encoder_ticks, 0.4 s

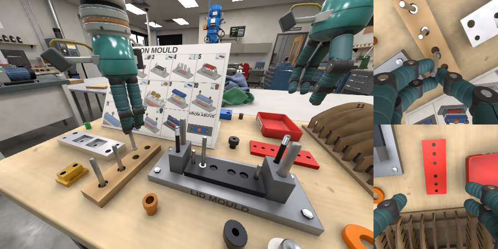R joints 97 69 -81 102 -78 85 -107, 465 -232 1016, 1 0 -100, 94 -34 1, 70, tips 0 -44 145, 12 43 147, -12 43 147. L joints 116 54 -110 108 -73 61 105, 426 127 955, 1 0 -100, 80 60 1, 0, tips 0 7 145, 12 -10 147, -12 -4 145. Torso joints 484. Base. Head 2 27. Camera 200 3 1070, 89 3 -45, 4 -100 0
3154,2833,1128,3203,1159,3012,827,70,0,-44,145,12,43,147,-12,43,147,3363,2658,799,3281,1218,2744,3246,0,0,7,145,12,-10,147,-12,-4,145,484,0,0,2048,2072,2355

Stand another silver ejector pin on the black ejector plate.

3151,2831,1126,3200,1159,3011,825,70,0,-44,145,12,43,147,-12,43,147,3445,2655,859,3254,1323,2847,3175,0,0,0,143,12,-1,143,-12,-3,144,485,0,0,2048,2071,2355
